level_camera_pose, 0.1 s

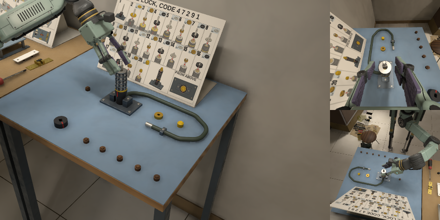R -98 526 899, 59 74 -32, -51 3 -86, 51. Base. Camera 679, 5 61 79, 100 -8 0
R476632475559574468449503414051 B500500500

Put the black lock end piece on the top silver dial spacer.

R473629476
